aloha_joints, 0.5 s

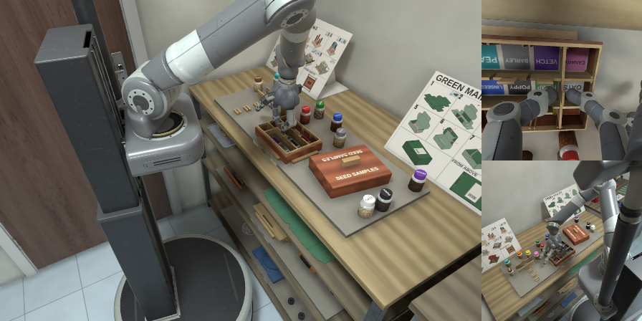R joints 30 52 58 121 -72 51 -51, 482 163 917, -4 9 -100, -22 97 10, 13, tips 0 -19 175, 30 116 164, 0 17 178, -30 115 165. Torso joints 835. Base. Camera 81 -791 1633, 19 73 -65, 96 -27 -3
[0.530, 0.902, 1.013, 2.106, -1.258, 0.890, -0.898, 0.08, 0.000, -0.019, 0.175, 0.030, 0.116, 0.164, 0.000, 0.017, 0.178, -0.030, 0.115, 0.165, 0.835, 0.000, 0.000, 0.000]

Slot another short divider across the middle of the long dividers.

[0.559, 0.859, 1.114, 2.079, -1.199, 0.996, -1.027, 0.09, 0.000, -0.020, 0.176, 0.030, 0.126, 0.156, 0.000, 0.017, 0.178, -0.030, 0.124, 0.158, 0.835, 0.000, 0.000, 0.000]
